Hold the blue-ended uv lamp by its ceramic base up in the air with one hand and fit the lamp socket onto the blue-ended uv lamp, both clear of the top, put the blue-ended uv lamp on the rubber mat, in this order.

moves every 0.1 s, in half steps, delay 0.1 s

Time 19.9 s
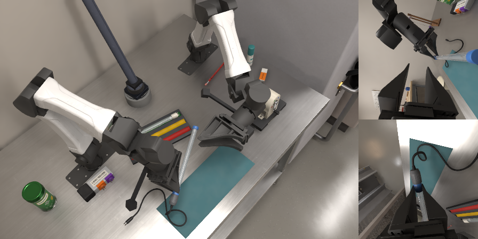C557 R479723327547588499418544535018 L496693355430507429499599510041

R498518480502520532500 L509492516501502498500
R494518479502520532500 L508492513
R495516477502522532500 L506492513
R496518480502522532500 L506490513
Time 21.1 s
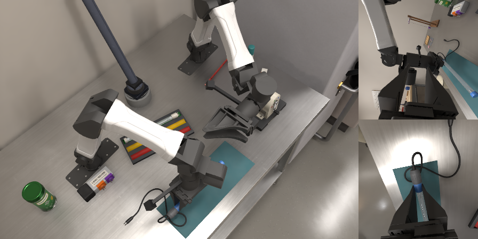C557 R479737321489599496425494565018 L499691360430508430500599511041

R518536515
R510530508
R505524504
R503518503
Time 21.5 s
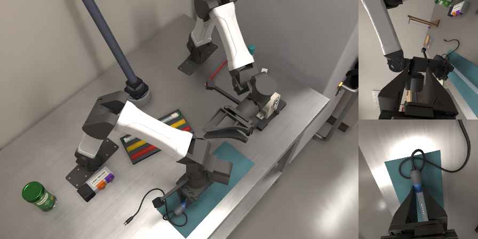C557 R483743324489599496425494565018 L500691360430508430500599511041

R503518503
hold
hold
R506502506500500500500
R511490512
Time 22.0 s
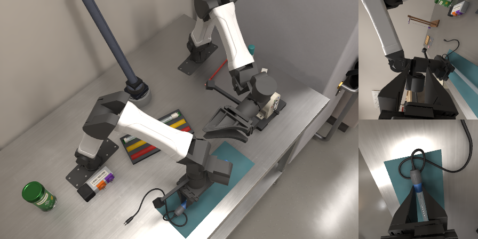C557 R483744324489599496425495565018 L500691360430508430500599511041

R518488516
R524494516
R525500519501502498500
R527502522
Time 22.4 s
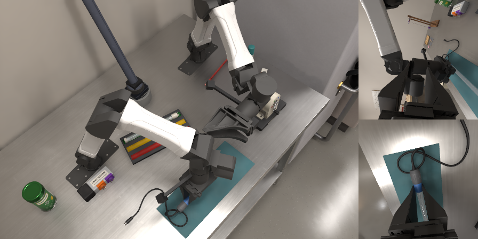C557 R485742327488599496425494565018 L500691360430508430500599511041

R522512518501500496500
R515520511
R508522507503500499500
R506520506
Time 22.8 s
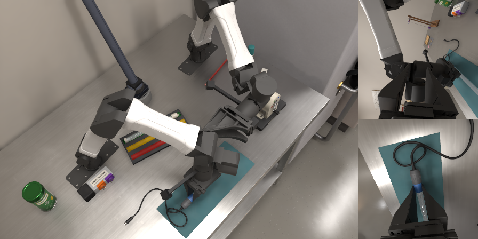C557 R488744329489599496425495566018 L500691360430508430500599511041

L501494504501502498500
hold
hold
R504516506
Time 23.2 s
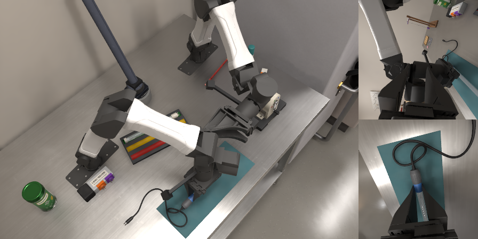C557 R488744329490599496425495566018 L499692360429509430501599512041

R504516506502500501511 L503490505
R504512506 L508490513
R507506504501500498508 L514492522
R509502505 L519494532
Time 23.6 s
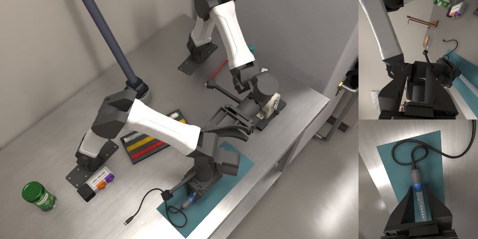C557 R488744329489599496425495566036 L501691362429509430501599511041

R507496504501500496500 L522496537499500502500
R506478502 L521496539
R502456501 L521496539
R494428494 L521494539
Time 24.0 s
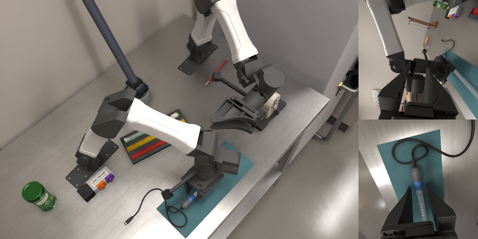C557 R488743329489599496425494566036 L505691368429508430500599511041

R483410488 L523494537
R474408483 L521494532
R472420482 L516496527
R480450489500500500500 L509496518
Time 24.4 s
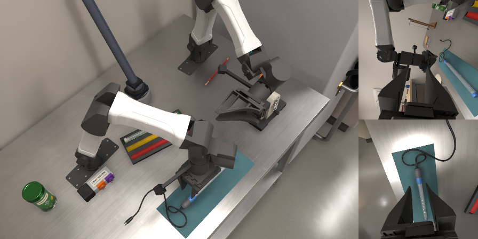C557 R485727327491599496425496566036 L509690374429508430500599511041

R491476497
hold
L501498504
hold
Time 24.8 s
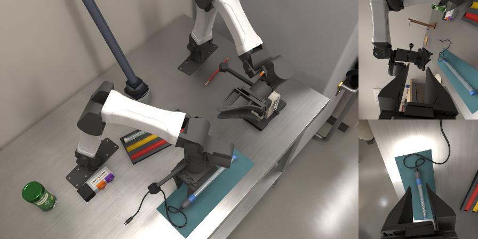C557 R483723326490599496425495566036 L510690375429508430500599511041

hold
hold
hold
hold
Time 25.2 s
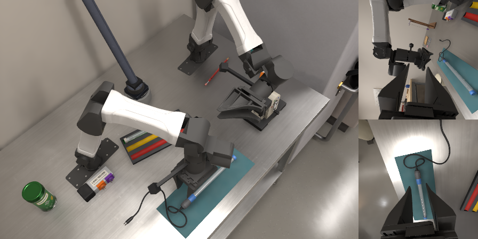C557 R483723326490599496425495566036 L510690375429508430500599511041

hold
hold
hold
hold
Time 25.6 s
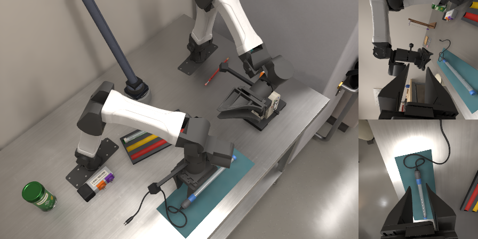C557 R483723326490599496425495566036 L510690375429508430500599511041

done
